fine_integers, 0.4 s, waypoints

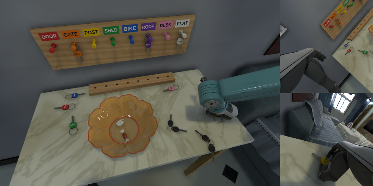R 405 -413 -1, 22 -11 -97, -44 -90 0, 15, tips 17 25 106, 17 68 108, 6 43 74. L 451 400 241, -1 0 -100, -99 15 1, 96, tips 15 12 123, 21 -106 124, 4 -106 125. Base. Head -13 49. Camera 175 -17 504, 64 -14 -75, -22 -98 0
40479,-41289,-140,29828,-6865,3692,1541,1720,2525,10617,1723,6793,10755,635,4339,7416,45073,39965,24061,20473,-23812,-113,9600,1513,1199,12309,2121,-10566,12424,411,-10620,12530,0,0,0,-2193,8543

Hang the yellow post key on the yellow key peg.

40567,-41306,-448,29842,-6852,3728,1007,1783,2721,10589,1723,6307,10754,638,4346,7351,45096,39965,24141,20473,-23810,-112,9600,1513,1198,12309,2121,-10566,12424,410,-10619,12530,-5,-22,-1,-2187,8543
